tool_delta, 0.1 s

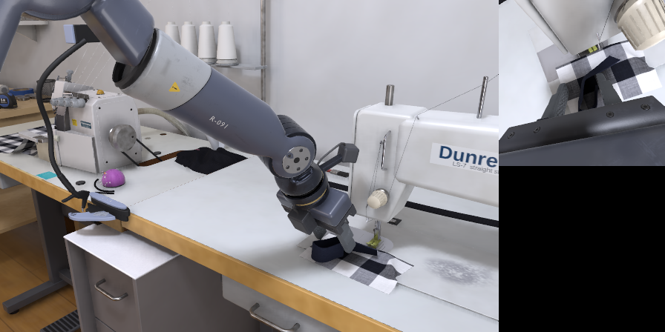R 137 348 620, 42 83 37, 66 0 -75, 50. Camera 1157, 0 33 94, 100 1 0

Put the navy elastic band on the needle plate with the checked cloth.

R501499475500500500500
